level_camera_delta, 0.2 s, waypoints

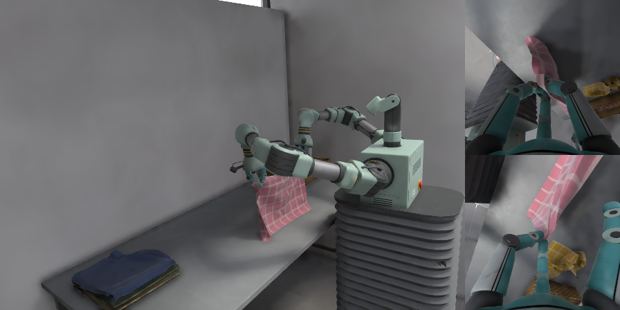R 311 473 1645, -16 97 -21, -76 1 65, 62, tips 0 -6 145, 86 50 138, -10 7 146. L 68 469 1346, 13 98 16, -80 1 60, 0, tips 0 1 146, -7 -8 141, -11 1 146. Base. Camera 1492, -2 24 97, 100 8 0

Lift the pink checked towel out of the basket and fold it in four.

R483509514500500500485t500509496i500500500m512492493 L483510514500500500550t500468473i477525468m540516461 B500500500
